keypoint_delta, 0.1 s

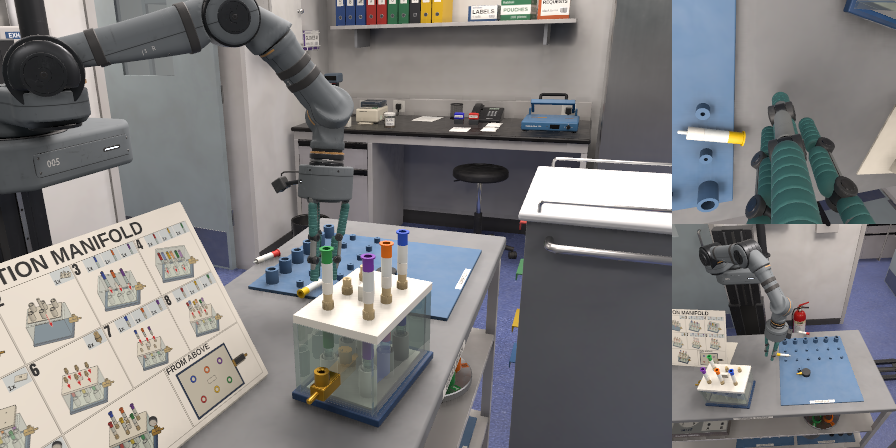R -39 427 1007, -8 98 -20, 46 -15 -87, 27. Base. Camera 509, -1 31 95, 100 3 0

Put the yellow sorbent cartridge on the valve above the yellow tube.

R491516513513501535510510532 B500500500
